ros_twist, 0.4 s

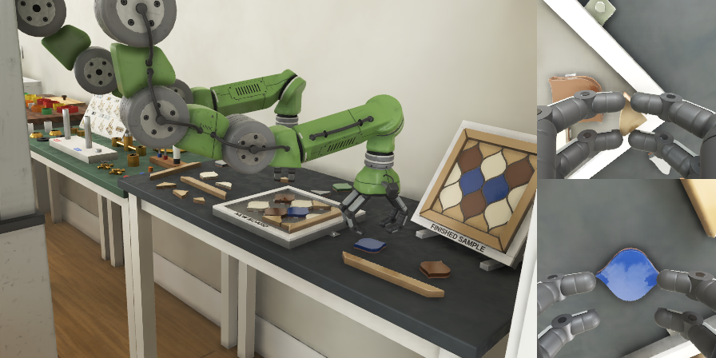R 545 -366 36, 0 0 -100, -85 53 0, 47, tips 18 -31 131, 18 32 131, -18 32 131, -18 -31 131. L 616 -25 56, 0 0 -100, 72 69 0, 3, tips 18 10 131, 18 -9 130, -18 -10 131, -18 10 131. Base. Camera -346 -955 463, 67 69 -29, 72 -69 3

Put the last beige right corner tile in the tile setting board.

right_twist: {linear: {x: 0.000, y: 0.000, z: 0.000}, angular: {x: 0.00, y: 0.00, z: 0.00}}
right_gripper: {position: 0.048}
right_thumb: {thumb_x: 0.000, thumb_y: 0.000, thumb_z: 0.000}
right_index: {index_x: 0.000, index_y: 0.000, index_z: 0.000}
right_middle: {middle_x: 0.000, middle_y: 0.000, middle_z: 0.000}
right_ring: {ring_x: 0.000, ring_y: 0.000, ring_z: 0.000}
left_twist: {linear: {x: -0.004, y: -0.046, z: -0.014}, angular: {x: 0.00, y: 0.00, z: 0.00}}
left_gripper: {position: 0.000}
left_thumb: {thumb_x: 0.000, thumb_y: 0.000, thumb_z: 0.000}
left_index: {index_x: 0.000, index_y: 0.000, index_z: 0.000}
left_middle: {middle_x: 0.000, middle_y: 0.000, middle_z: 0.000}
left_ring: {ring_x: 0.000, ring_y: 0.000, ring_z: 0.000}
cmd_vel: {linear: {x: 0.000, y: 0.000}, angular: {z: 0.000}}
